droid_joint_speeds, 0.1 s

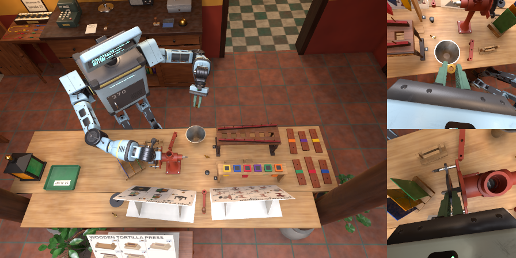R joints 96 13 -76 54 -85 98 -103, 560 -81 202, -28 20 -94, 59 81 0, 6. L joints 50 65 -17 117 -90 82 -16, 454 314 291, 34 -46 -82, -81 -59 0, 19. Torso joints 479. Base. Camera 1187 -167 1454, -44 26 -86, 58 81 -5

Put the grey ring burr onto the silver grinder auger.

[0.00, 0.00, 0.00, 0.00, 0.00, 0.00, 0.00, 0.81, 0.00, 0.00, 0.00, 0.00, 0.00, 0.00, 0.00, 1.00, 0.000, 0.000, 0.000, 0.00]
